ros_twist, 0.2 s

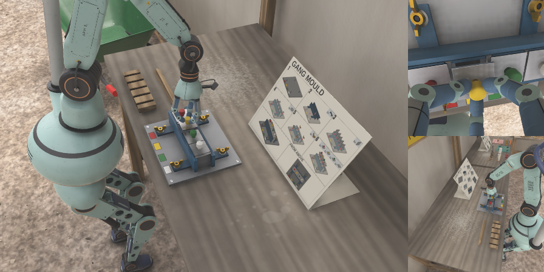R 271 -171 108, -13 -16 -98, -58 -79 20, 16, tips 0 -14 145, 14 9 146, -14 9 146. Base. Camera -88 -1179 1076, 27 66 -70, 92 -38 0

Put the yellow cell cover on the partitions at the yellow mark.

twist: {linear: {x: 0.004, y: 0.009, z: -0.024}, angular: {x: 0.03, y: -0.06, z: 0.04}}
gripper: {position: 0.001}
thumb: {thumb_x: 0.000, thumb_y: 0.000, thumb_z: 0.000}
index: {index_x: 0.000, index_y: 0.006, index_z: 0.000}
middle: {middle_x: 0.000, middle_y: 0.000, middle_z: 0.000}
cmd_vel: {linear: {x: 0.000, y: 0.000}, angular: {z: 0.00}}
